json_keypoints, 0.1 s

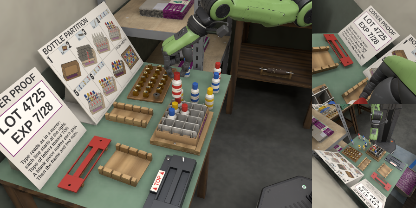R 538 -245 204, 0 -4 -100, 98 -21 1, 6, tips 15 31 124, 16 60 126, 7 44 63, -10 42 56. Base. Camera 808 456 688, -22 -75 -62, -95 31 -5
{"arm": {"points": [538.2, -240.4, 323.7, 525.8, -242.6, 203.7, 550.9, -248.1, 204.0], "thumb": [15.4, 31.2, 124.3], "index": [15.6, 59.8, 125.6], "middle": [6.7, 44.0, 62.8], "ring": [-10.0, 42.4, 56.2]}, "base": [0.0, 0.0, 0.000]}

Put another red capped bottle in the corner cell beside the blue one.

{"arm": {"points": [567.8, -209.1, 310.8, 559.8, -212.0, 190.7, 579.7, -214.3, 191.1], "thumb": [16.9, 43.3, 121.1], "index": [17.5, 48.3, 121.6], "middle": [6.6, 43.9, 63.5], "ring": [-9.9, 41.5, 56.8]}}
